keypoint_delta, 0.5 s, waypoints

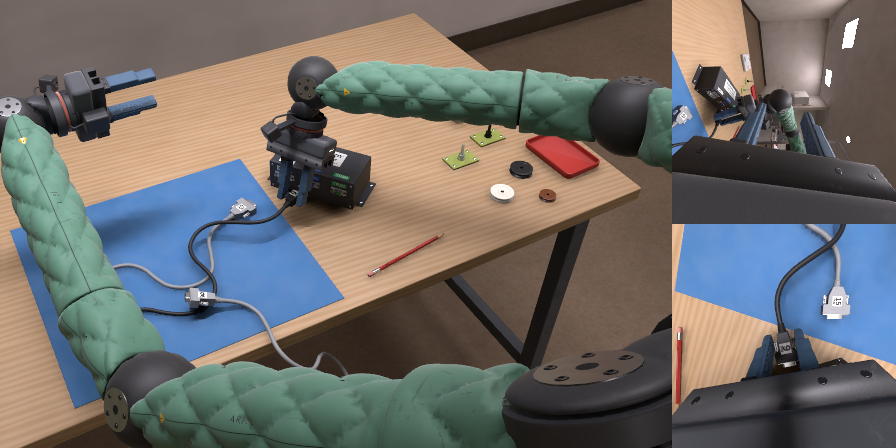R -58 893 1035, -18 94 -29, -87 -1 50, 29. L -284 677 1036, 86 1 51, 14 -97 -22, 50. Camera 948, 2 68 73, 100 -2 0

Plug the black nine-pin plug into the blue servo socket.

R509514516485499512533500479 L500500501
